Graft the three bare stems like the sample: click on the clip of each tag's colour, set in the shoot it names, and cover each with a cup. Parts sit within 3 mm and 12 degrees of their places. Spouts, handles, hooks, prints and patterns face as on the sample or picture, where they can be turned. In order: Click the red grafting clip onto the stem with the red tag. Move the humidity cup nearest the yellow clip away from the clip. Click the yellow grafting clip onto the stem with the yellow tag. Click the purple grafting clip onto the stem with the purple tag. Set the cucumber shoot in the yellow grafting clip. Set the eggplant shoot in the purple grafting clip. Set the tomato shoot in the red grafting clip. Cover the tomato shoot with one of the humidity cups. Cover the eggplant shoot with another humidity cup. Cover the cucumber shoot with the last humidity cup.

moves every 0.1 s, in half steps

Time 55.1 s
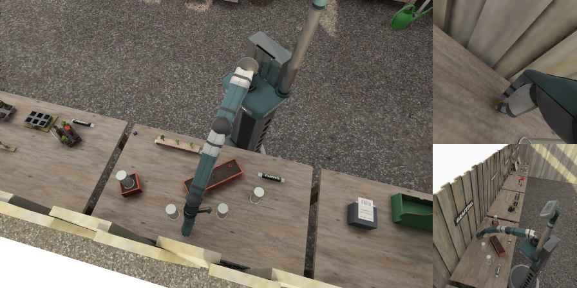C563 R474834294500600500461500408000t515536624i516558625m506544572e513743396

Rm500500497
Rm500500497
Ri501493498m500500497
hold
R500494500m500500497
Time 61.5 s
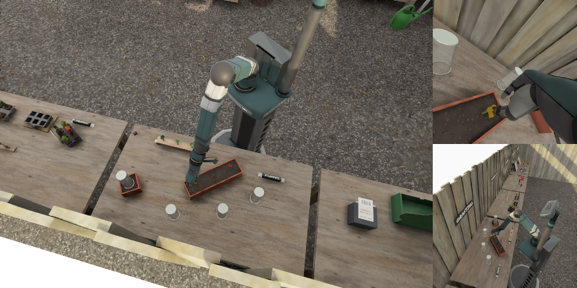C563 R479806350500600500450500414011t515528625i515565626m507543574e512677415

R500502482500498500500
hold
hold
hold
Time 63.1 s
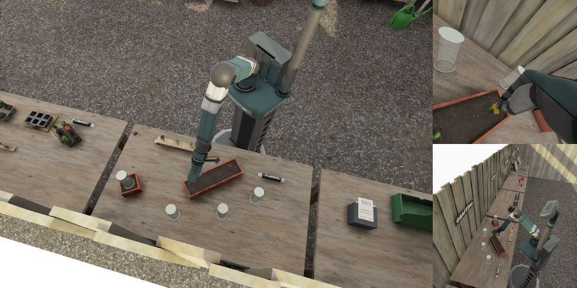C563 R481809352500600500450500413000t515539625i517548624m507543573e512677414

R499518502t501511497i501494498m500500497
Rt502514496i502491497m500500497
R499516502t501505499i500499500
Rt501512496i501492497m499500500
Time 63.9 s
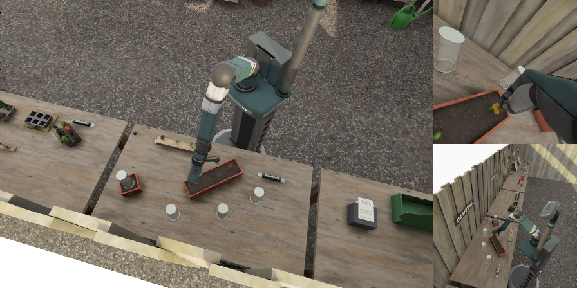C563 R481809352500600500450500413000t513542624i517550625m506544569e512678414

R499492502t502488500i498515500m500500505
R498484504t502486501i498515501m500500505
R486476515500504500500i499513501m500500502
R468478529500510500500m500500501
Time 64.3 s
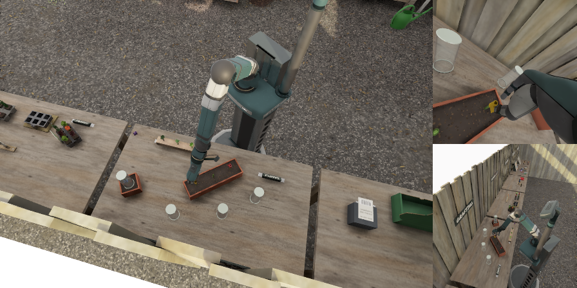C563 R479805354500600500448500414010t515529625i515564626m506544574e513676416

R445490546500516500500i500502500
R430504563500520500500
R422512571500522500500
R418518573500522500500
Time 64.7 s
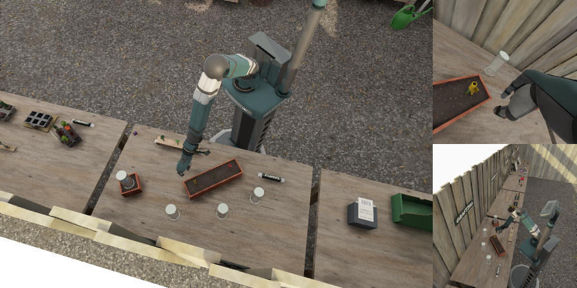C563 R466806367500600500437500423012t515528625i515566626m506544574e506674421

R418520573502522501500
R418520573502522501500
R418518575500522500500
R418518575500524500500
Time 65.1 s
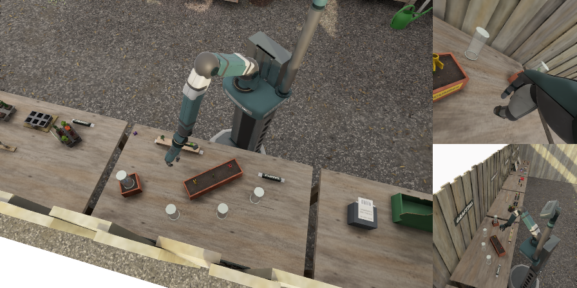C563 R449810381500600500425500434012t515528625i515566626m506544574e497677427

R417520577500522500500
R418520575500522500500
R418520575500522500500
R418518575499522502500
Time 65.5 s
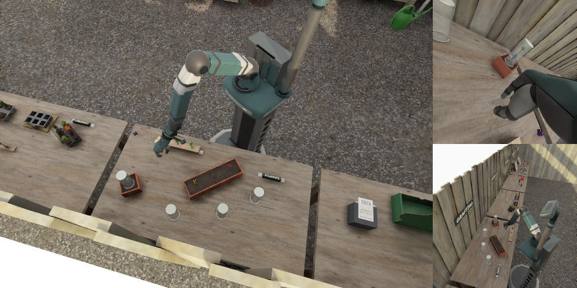C563 R433814396501600500415500447012t515528625i515566626m506544574e487681434

R419518576501520503500
R419518576502520501500
R419520576500520500500
R418518575500520500500
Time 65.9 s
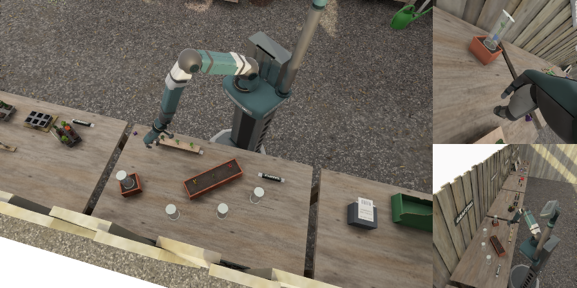C563 R416818411501600500408500460012t515528625i515566626m506544574e479687442

R420518574500518500500
R420518574502518501500
R420518574501518503500
R420518574499518502500
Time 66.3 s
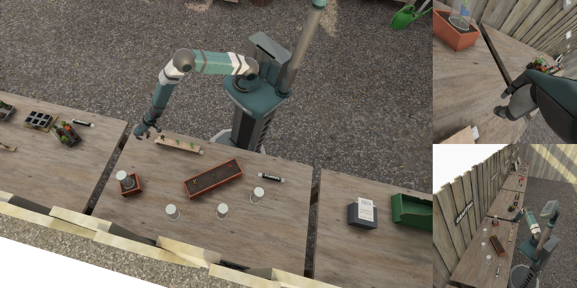C563 R400822426500600500404500472012t515528625i515566626m506544574e472694450

R424518571500516500500
R430518568502514501500
R442516558501510503500
R455514545501508503500
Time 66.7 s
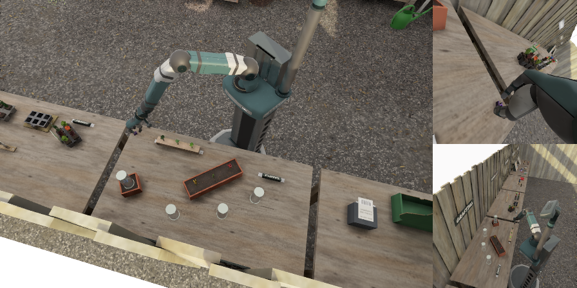C563 R386826439500600500402500481012t515528625i515566626m506544574e467702457

R470510529499506502500
R482510518500504500500
R491506509
hold
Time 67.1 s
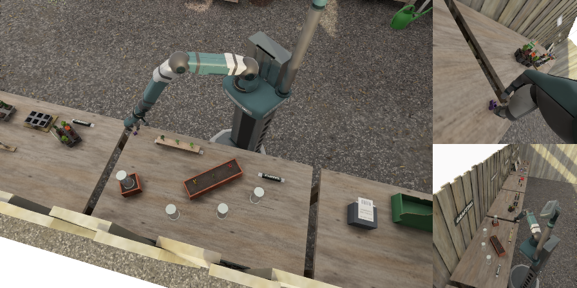C563 R383827442500600500401500483012t515528625i515566626m506544574e465706459

R499500502
hold
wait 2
R500508500
R500516500
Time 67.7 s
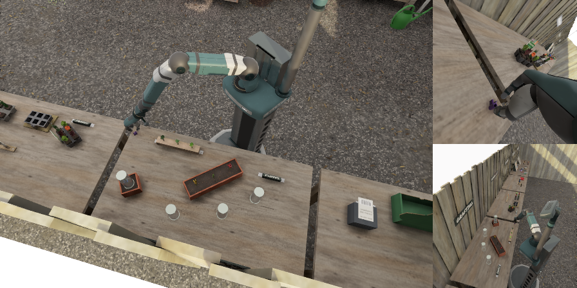C563 R383829442500600500401500483012t515528625i515566626m506544574e465707460

R500522500
R500522500
R502520501
R500516500
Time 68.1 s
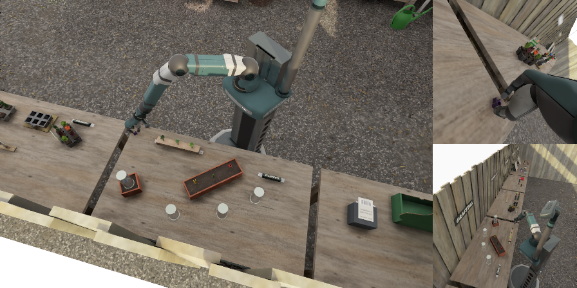C563 R383833442500600500401500483012t515528625i515566626m506544574e464710459

R500512500
hold
R500502500
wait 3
Rt500507500i500494500
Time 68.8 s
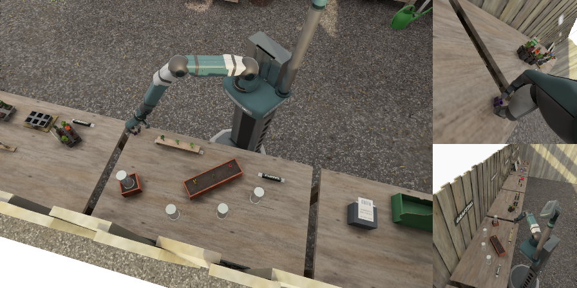C563 R383834442500600500401500483012t515528625i515566626m506544574e464712459

hold
Rt500506500i500494500
Rt500503500i500495500
Rt500504498i501494498m500500499
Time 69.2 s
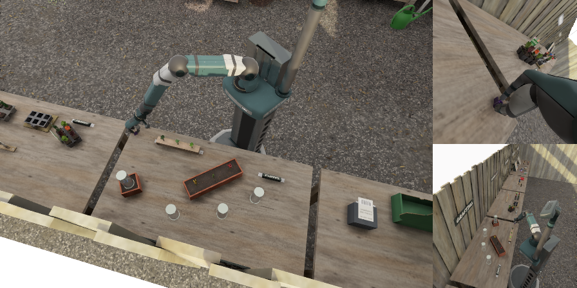C563 R383834442500600500401500483004t515533625i515561626m506544574e464712459

Rt500507497i501492497m500500497
hold
Rt500509498i501491497m500500497
Rm500500497
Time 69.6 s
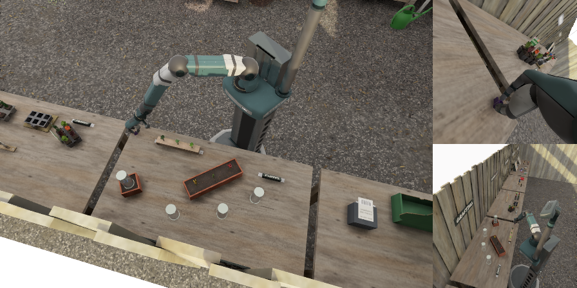C563 R383834442500600500401500483001t515535624i516558625m506544571e464712459

Rm500500497
hold
R500494500t501506498m500500497
R500484500
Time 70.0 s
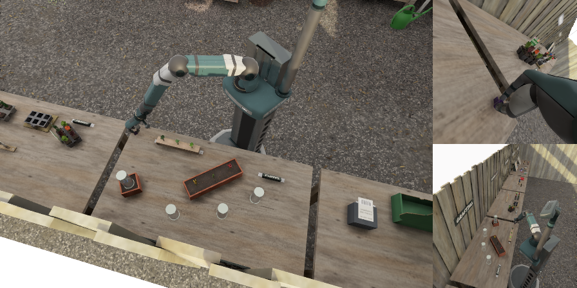C563 R383834442500600500401500483000t515536624i516558625m506544568e464711459

R504468497
R511452492m500500497
R527440482500496500500
R549436469500492500500
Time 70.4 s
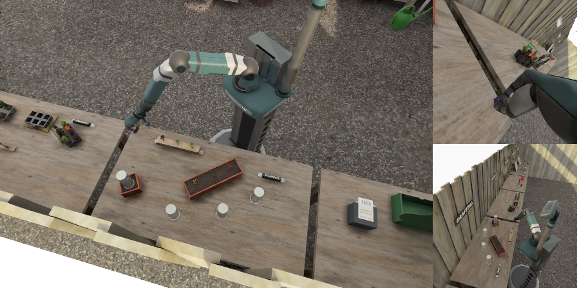C563 R385825440500600500402500482000t515536624i516558625m507544565e467703459

R569442456500490500500
R579452450500488500500
R583462446501486498500
R587468443501486498500
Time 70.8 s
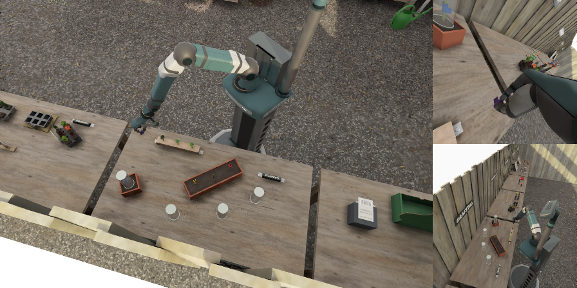C563 R401814431499600500403499474000t515536624i516558625m507544564e474688454

R588474441499486497500
R590478442499484497500
R590480440501482498500
R590482440500482500500
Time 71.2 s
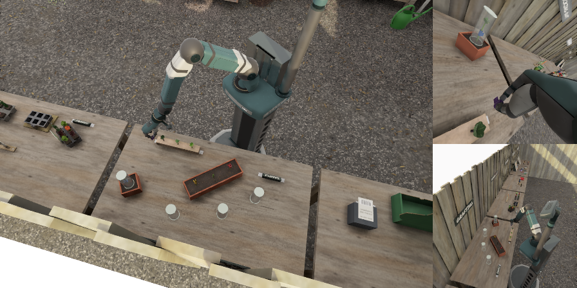C563 R419809419500600500407500463000t515536624i516558625m507544564e482678448

R591482438500482500500
R591484438500480500500
R590484440501480498500
R590484440499480497500
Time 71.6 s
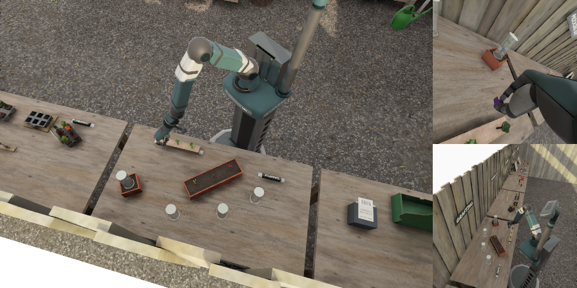C563 R438806407499600500413500450000t515536624i516558625m507544564e491672442

R591484438499478497500
R591482438500476500500t502507499i501495499
R591482438500476500500
R592484441498476499500
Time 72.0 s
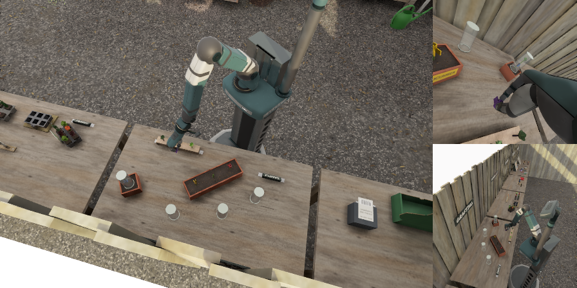C563 R456802396499600500423500437000t515536624i516558626m507544564e501667436

R593484439499476497500
R593482439501474498500
R593482439500474500500
R593484439498474499500
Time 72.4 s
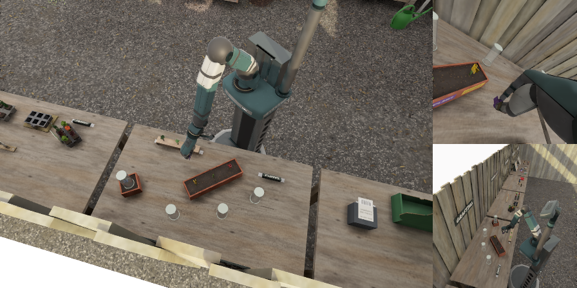C563 R474798384499600500435500424000t516537624i516559626m507544564e511663432

R594486438498474499500
R594488438501474498500
R592494441501474498500
R589502444500474500500
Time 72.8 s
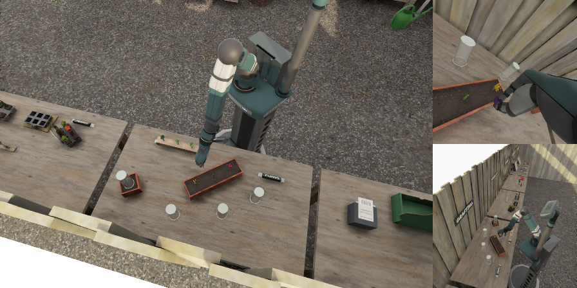C563 R493796372500600500451500413000t516537624i516559626m507544564e520662427

R575516453498480499500
R556530465498486499500
R533534479498492499500
R515528492
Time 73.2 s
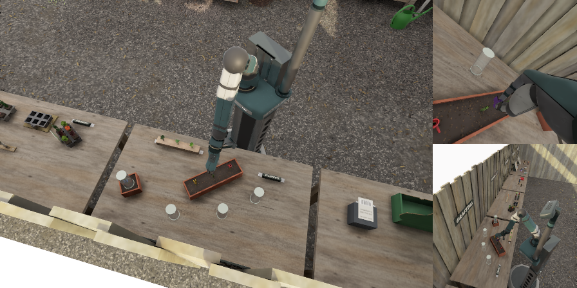C563 R504801364500600500461500408000t516537624i516559626m507544564e524666420

R505516498
R502508501
R500504500
hold
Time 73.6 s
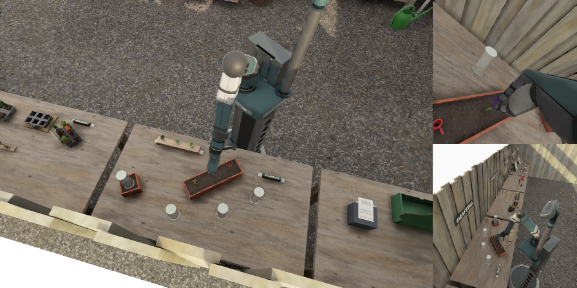C563 R505804364500600500461500408000t516537624i516559626m507544564e523668419

hold
hold
R500506500
R500514500
R500518500
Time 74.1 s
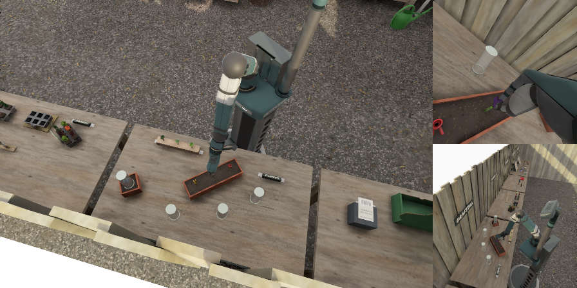C563 R505805364500600500461500408000t516537624i516559626m507544564e523669418

R500516500
R500512500
R500510500
R500510500
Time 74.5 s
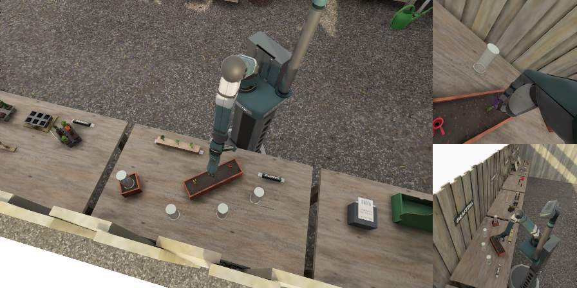C563 R505808364500600500461500408000t516537624i516559626m507544564e522671416

R500510500
R500508500
R500506500
hold
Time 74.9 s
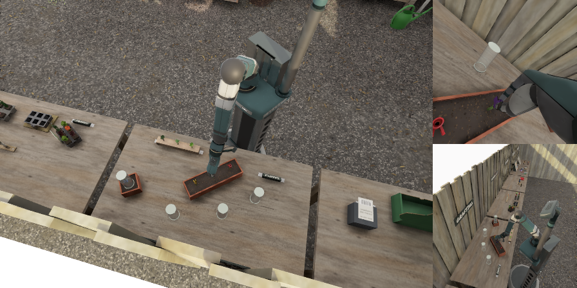C563 R505809364500600500461500408000t516537624i516559626m507544564e522672414

hold
hold
Rt500503499i500497499
R500502500t500501500i500499500
Rt500498500i500502500
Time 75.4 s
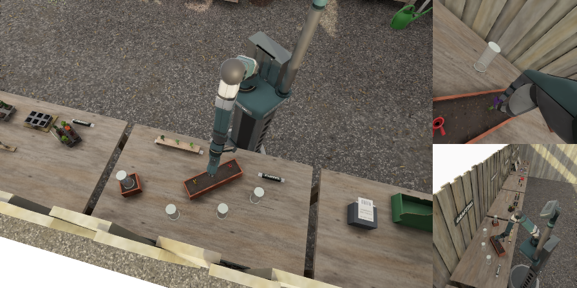C563 R505810364500600500461500408001t516536625i516559626m507544564e522672414

Rt500496500i500504500
R500506500t500492500i499507500m500500502
R500512500i499505500
R508512493500496500500t500496500m500499507
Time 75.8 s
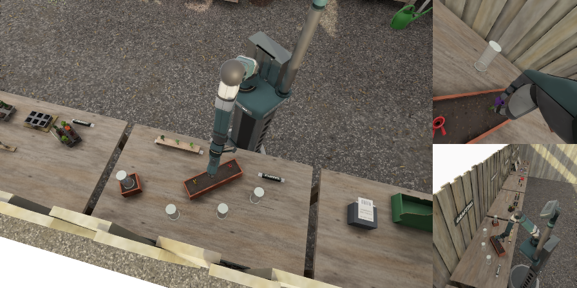C563 R505811364500600500461500408011t515529625i515565626m507544566e521674413

R516508486500494500500m500500505
R517504479500494500500m500501504
R510500476500496500500m500500502
R502498474m499500502
